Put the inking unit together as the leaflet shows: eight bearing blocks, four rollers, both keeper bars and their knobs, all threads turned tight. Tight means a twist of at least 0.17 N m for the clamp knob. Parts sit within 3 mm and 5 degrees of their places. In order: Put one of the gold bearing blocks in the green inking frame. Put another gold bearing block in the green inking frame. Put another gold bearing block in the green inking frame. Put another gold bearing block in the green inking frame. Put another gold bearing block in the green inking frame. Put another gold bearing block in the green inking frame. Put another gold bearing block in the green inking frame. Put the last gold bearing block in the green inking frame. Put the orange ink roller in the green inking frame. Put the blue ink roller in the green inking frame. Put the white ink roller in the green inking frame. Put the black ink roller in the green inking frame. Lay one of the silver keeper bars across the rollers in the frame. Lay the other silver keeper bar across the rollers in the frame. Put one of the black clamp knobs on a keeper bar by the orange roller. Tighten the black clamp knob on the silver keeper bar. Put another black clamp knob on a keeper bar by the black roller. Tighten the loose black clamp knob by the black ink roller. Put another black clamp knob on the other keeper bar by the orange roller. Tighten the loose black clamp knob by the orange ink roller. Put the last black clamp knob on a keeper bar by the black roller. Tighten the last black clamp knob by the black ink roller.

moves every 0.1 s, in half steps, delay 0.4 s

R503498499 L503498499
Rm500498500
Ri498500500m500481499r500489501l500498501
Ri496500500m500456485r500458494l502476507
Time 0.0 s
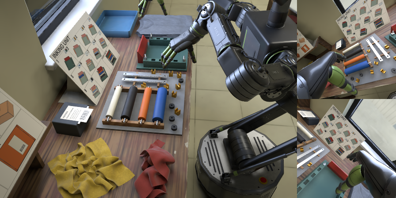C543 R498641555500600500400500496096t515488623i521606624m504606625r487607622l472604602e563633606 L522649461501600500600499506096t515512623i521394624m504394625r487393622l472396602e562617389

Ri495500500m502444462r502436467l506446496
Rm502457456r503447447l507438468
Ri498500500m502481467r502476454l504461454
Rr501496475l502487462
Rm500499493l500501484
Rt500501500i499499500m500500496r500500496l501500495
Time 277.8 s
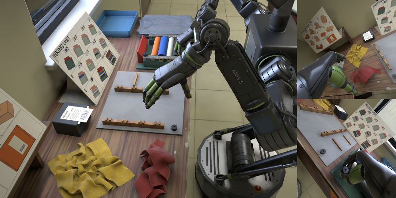C543 R535686531499600500402499479019t515529624i524563626m506564625r490540566l478539559e590619605 L508628386500600500599500511096t515512623i521394624m504394625r487393622l472396602e575633358

R502498501499536502500t506539481i496480492m499481491r500500497
R499498502500542500500t505537481r500500497l501500498e468472468
R499496502500544500500i497478491l500500498
R499498502500544500500r500500497l500500498
R499498502500544500500
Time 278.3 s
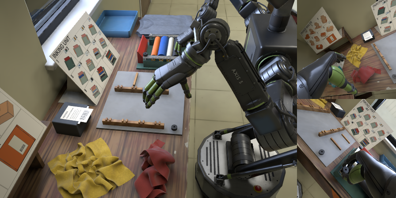C543 R535686531499600500401499488015t515532624i524561625m505562624r490540563l479539557e588618603 L508628386500600500599500511096t515512623i521394624m504394625r487393622l472396602e575633358

R501498503500544500500t504537481r500501497l500501498
R501498503500544500500e466478455
R501498503500544500500
R501498503500544500500t503537481r500501498l500501498
R501498503498544499500
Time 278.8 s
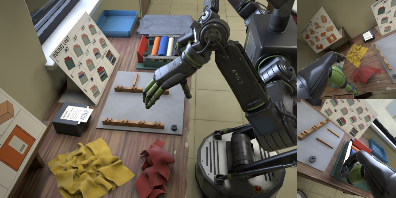C543 R535686531499600500405499532014t515532624i522562625m503561624r490540559l479540554e576611592 L508628386500600500599500511096t515512623i521394624m504394625r487393622l472396602e575633358

R500498504498544499500
R501498505500544500500r500502499e478488462
R502498504501546498500
R502498504501546498500
R504498505500544500500
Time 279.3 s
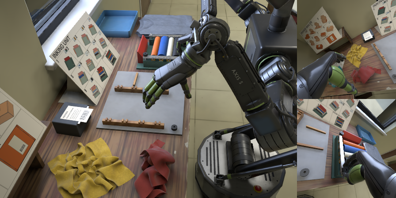C543 R535686530499600499423499564014t514532624i522562625m503562625r490541557l478542551e570608583 L508628386500600500599500511096t515512623i521394624m504394625r487393622l472396602e575633358

R504498505498544499500
R504498505498542499500
R504498505500526500500
Rt512538481i498481492
hold
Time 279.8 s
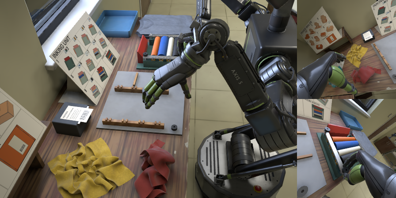C543 R534686530498600500459500591014t509532623i523560625m503562625r490543556l478542551e563607573 L507628386500600500599500511096t515512623i521394624m504394625r487393622l472396602e575633358

hold
R504498505498496499500t509529488i496487495m502485493
R502498504499486497500t502510497i498496498m501496498
R502498504500456500500t499499500i499501500m500502500e518494520
R503498502500424500500t498497500i499503500m499504500
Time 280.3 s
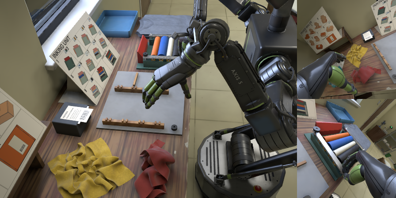C543 R535686531498600500474500596012t509532623i526558625m503561625r490543556l478542551e562607572 L508628386500600500599500511096t515512623i521394624m504394625r487393622l472396602e575633358

R503498502500404500500t498496499i500505500m499506500
R503498502500398500500t502493500i500509500m501510501r500498504l500499504e555516580
R503498502500396500500t505493501i498509500m502505501l500499503
R504498500501402503500t505496501i498506500m503502500r500498507l501498506e572536588
R503498499501438503500t504500501m502499500r500500504l500499503
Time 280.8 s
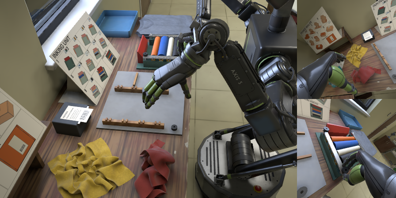C543 R535686531499600500439500579019t509529624i525562625m503564625r490543556l478542551e568607581 L507628386500600500599500511096t515512623i521394624m504394625r487393622l472396602e574633358

R502498501499476502500r500500503l500500503
Rm501500500r500500502l500500502
Ri500499501
Rr500500502
Rr500500502l501500501
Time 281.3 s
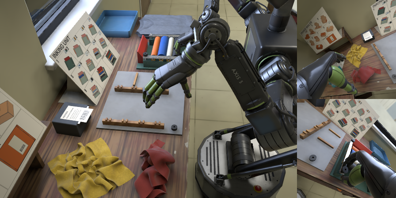C543 R535686531498600500401498516032t514523624i524571625m506570625r490541562l478540556e581613597 L508627386500600500599500511096t515512623i521394624m504394625r487393622l472396602e575633358

R502500501
R501502503r500499501
R501500503l500499501
hold
R502498501
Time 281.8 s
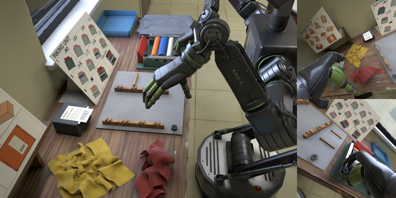C543 R535686531498600500401498515031t515523625i524570626m506570625r490541565l478540558e582613598 L508628386500600500599500511096t515512623i521394624m504394625r487393622l472396602e575633358

hold
Rt500506500i500493500m500495500
R502498501500502500500
Ri500493499
R500498500500502500500t500505500i500493499m500495500
R500498500500504500500t500500499i500498499m500495500
R502498501500504500500m500498500
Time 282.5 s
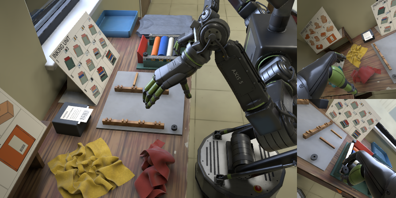C543 R535686531498600500401498515026t515526625i524567626m506568625r490540566l479539560e581614597 L508628386500600500599500511096t515512623i521394624m504394625r487393622l472396602e575633358

R502498501500504500500t502516495i498492497m500494497r500500499l500501499
R503498502500504500500t504531489i497485495m499488494r500500497l501500497
R502498504500514500500t504531489m499487494
R501498503500528500500t503529489i498485495m499487494r500500497l501501497
R499498502500538500500t503529488i498483494m500486493r500500497l501501497
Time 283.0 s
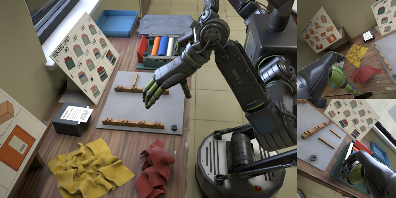C543 R535686531498600500402499518020t515528624i524563625m506564626r490540566l479539560e580613596 L507628386500600500599500511096t515512623i521394624m504394625r487393622l472396602e575633358

R501498503498542499500t505533485i497482493m500484492e470480460
R500498504498542499500t507532486i497484494r500500497l500500498
R500498504500542500500t508528489i497487495m498486494r500500497l500500498
R502498504500542500500t510532486i497486494m498484492l500500498
R502498504500542500500t512535483i496485493m498482491r499501498l500501498
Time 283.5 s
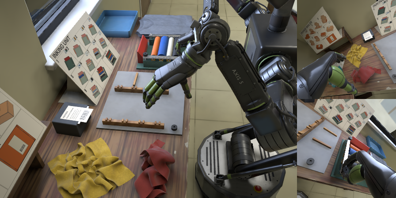C543 R535686531499600500408499540015t512532624i525560625m507563625r491540561l479540555e574610590 L508628386500600500599500512096t515512623i521394624m504394625r487393622l472396602e575633358

R501498505500544500500t513538481i495483493m499480490e478488462
R501498505500544500500r499501499l500501499
R502498504501544498500t515538481r500501499l500501499
R504498505501544498500t516539480i497483492
R504498505500544500500
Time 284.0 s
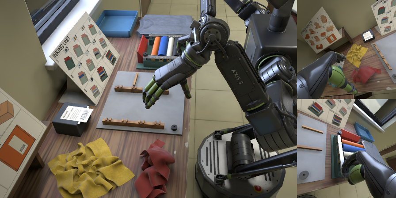C543 R535686530499600499427500569014t509532624i525559625m507564625r490540558l479540553e569608582 L507628386500600500599500511096t515512623i521394624m504394625r487393622l472396602e575633358

R504498505498542499500t518539480m497479489r500501499
R504498505498534499500
Rt521538480m497478489r500501499
hold
Rt522538480i494483493m502482491r500501499
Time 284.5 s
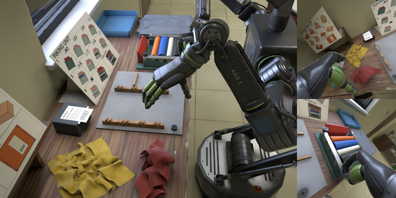C543 R534686530498600500459499591013t506533623i525557624m508564625r490541557l478542551e563607574 L507628386500600500599500511096t515512623i521394624m504394625r487393622l472396602e575633358

Ri493482491m505486493
Rt512520493i495490496m503493497
R497498505500502500500t498500500i499498499m498498499r500499500
R495498501500502500500t497498500i503497499m495502500
Rt498497499i502500499m496505500
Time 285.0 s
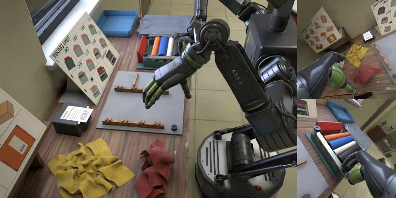C543 R535686530499600499473500596010t509534623i527559625m502560623r490543556l478542551e562607572 L508628386500600500599500511096t515512623i521394624m504394625r487393622l472396602e575633358

Rt502490499i501509499m498513501r500499502l500499501
Rt506486500i499515500m502515502r500499503l501497503
Rt508487501i498512501m505510502r500499507l500498505
Rt505495501i497506501l500499503
Rt503500501m504501500l500500502
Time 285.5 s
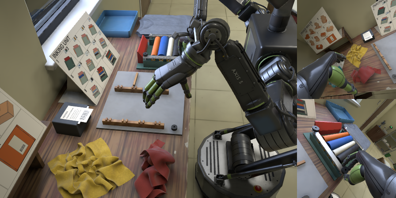C543 R535686531499600500474500597017t506530623i527562625m500562623r490542556l478542551e562607572 L507628386500600500599500511096t515512623i521394624m504394625r487393622l472396602e575633358

Ri498500500r500500502l500501503
R503498502500498500500r500500502
R503498502500494500500
R501492503500490500500r500500502l500500501
R501486503500484500500l501499502
